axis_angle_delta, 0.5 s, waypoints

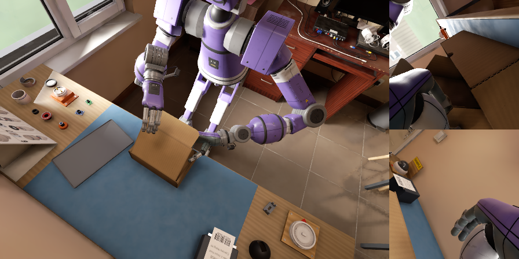R 484 -21 230, 49 4 -87, 68 61 41, 58, tips 15 10 124, 21 84 125, 4 84 125, -12 84 122. L 482 126 123, 98 -15 -13, 15 99 4, 0, tips 15 -31 124, 19 -44 123, 5 -44 124, -12 -60 121. Base. Camera 732 230 786, -48 -18 -86, -50 86 9

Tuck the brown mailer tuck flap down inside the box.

right position: -3.4 4.5 -1.4; rotation: 0.54 0.49 -0.69 22.6; gripper: 5.8; thumb: 0.0 0.0 0.0; index: 0.0 0.0 0.0; middle: 0.0 -0.1 0.0; ring: 0.0 0.1 0.0
left position: 0.0 0.0 -0.1; rotation: -0.40 0.19 -0.89 0.1; thumb: 0.3 -1.3 -0.4; index: 0.1 0.9 -0.4; middle: 0.0 0.4 -0.2; ring: 0.0 0.0 0.0
base: 0.0 0.0 0.0
